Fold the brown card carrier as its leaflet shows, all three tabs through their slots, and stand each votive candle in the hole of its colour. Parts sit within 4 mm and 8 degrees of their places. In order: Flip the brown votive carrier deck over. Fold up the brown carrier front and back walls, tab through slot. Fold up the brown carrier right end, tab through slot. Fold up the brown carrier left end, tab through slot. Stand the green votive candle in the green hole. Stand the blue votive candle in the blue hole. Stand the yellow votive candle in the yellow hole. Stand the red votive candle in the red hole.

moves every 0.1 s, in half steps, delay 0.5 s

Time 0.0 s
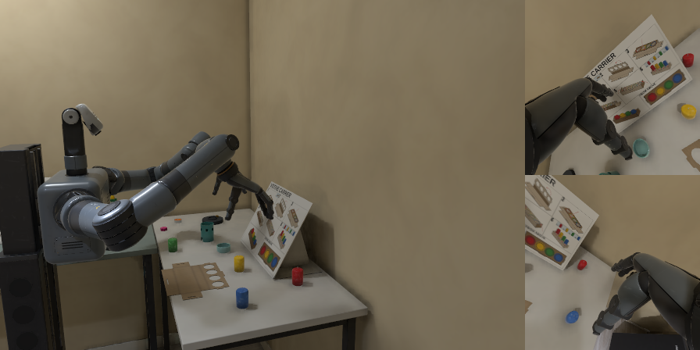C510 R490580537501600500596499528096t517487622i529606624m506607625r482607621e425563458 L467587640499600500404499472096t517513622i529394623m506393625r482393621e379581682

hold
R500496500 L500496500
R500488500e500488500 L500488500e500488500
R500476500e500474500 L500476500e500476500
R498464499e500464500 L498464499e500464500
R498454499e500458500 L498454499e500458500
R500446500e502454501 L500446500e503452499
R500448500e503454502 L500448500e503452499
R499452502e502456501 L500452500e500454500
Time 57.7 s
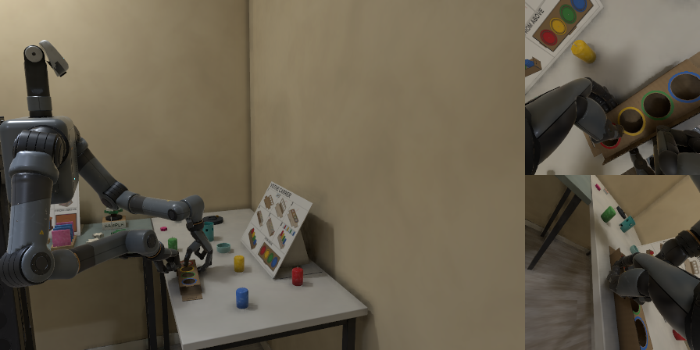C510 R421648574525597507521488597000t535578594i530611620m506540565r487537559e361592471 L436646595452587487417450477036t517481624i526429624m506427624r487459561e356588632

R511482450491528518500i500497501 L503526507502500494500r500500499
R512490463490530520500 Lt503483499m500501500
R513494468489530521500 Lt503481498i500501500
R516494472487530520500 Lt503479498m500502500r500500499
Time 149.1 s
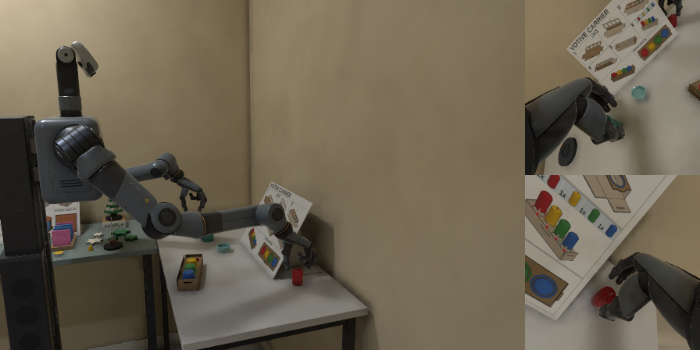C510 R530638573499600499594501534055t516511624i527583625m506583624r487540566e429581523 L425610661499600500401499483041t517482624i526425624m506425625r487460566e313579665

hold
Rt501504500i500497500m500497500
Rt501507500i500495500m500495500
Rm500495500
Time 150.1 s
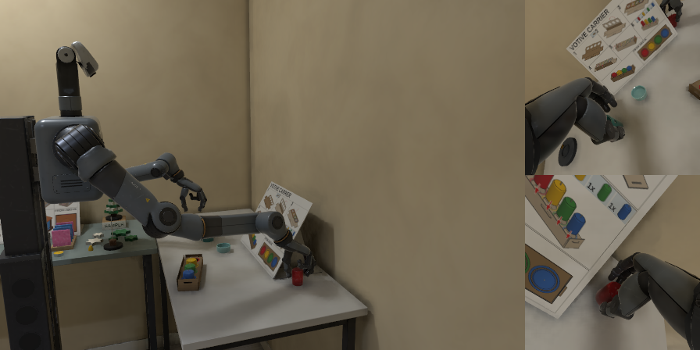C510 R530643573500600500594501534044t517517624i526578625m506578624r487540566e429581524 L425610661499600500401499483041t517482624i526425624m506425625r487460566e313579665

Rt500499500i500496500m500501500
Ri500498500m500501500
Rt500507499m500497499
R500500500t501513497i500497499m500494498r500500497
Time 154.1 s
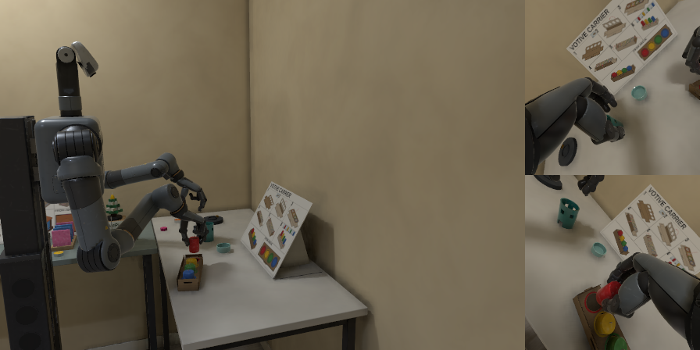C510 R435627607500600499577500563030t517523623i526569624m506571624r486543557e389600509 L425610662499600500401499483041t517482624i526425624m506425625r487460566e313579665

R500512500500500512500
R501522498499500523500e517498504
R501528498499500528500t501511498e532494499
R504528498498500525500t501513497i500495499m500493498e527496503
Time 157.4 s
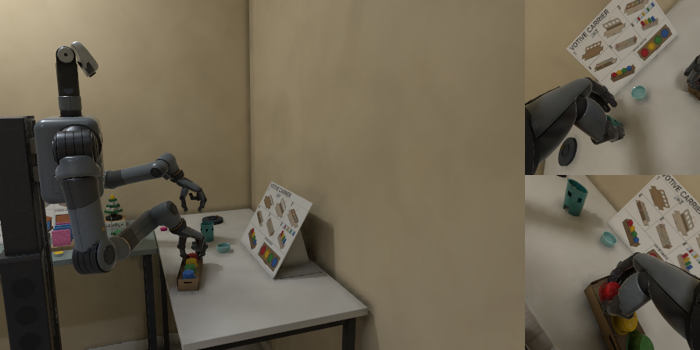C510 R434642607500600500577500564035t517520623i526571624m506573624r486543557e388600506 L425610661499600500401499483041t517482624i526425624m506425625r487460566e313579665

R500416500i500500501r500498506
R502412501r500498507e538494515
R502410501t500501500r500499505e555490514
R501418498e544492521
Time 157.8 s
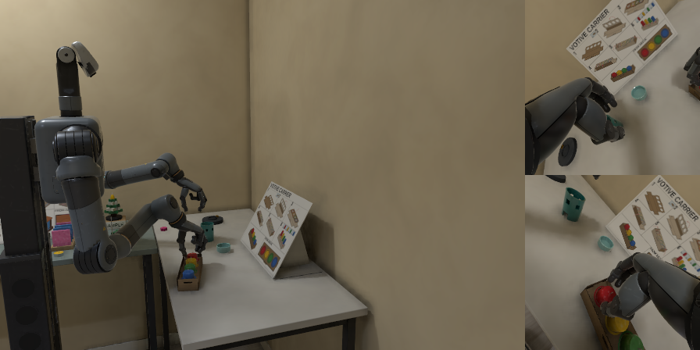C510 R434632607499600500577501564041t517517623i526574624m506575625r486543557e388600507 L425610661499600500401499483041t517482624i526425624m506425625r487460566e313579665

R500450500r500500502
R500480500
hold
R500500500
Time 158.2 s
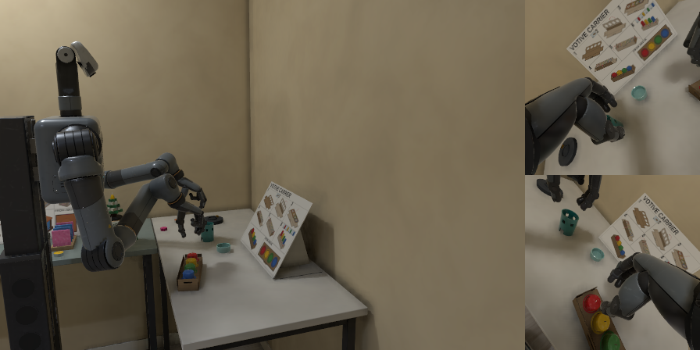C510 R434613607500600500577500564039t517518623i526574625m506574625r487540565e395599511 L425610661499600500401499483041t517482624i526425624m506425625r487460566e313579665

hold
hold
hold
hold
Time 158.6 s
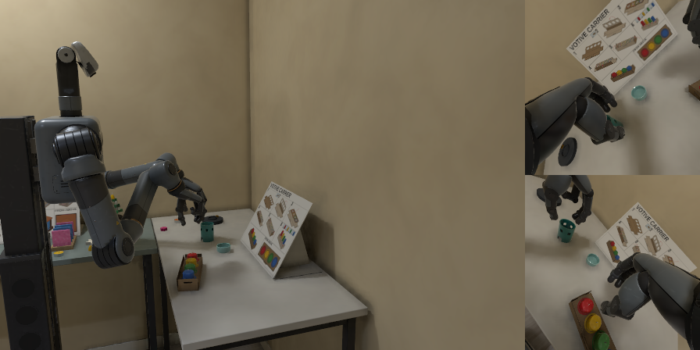C510 R434606607499600499577501564039t517518623i526574625m506574625r487540566e398599513 L425610661499600500401499483041t517482624i526425624m506425625r487460566e313579665

hold
hold
hold
hold
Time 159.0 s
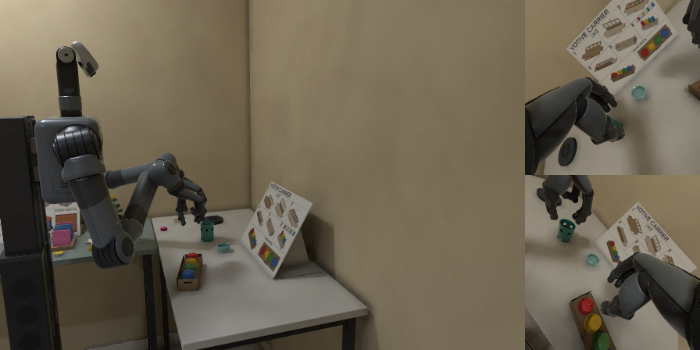C510 R434607607499600499577501564039t517518623i526574625m506574625r487540566e398599513 L425610661499600500401499483041t517482624i526425624m506425625r487460566e313579665

hold
hold
hold
hold
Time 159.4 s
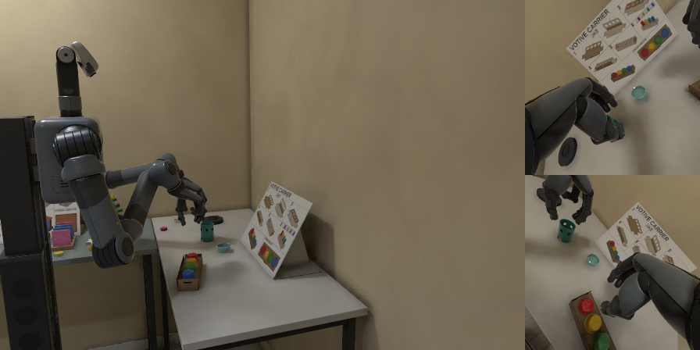C510 R434607607499600499577501564039t517518623i526574625m506574625r487540566e398599513 L425610661499600500401499483041t517482624i526425624m506425625r487460566e313579665

done
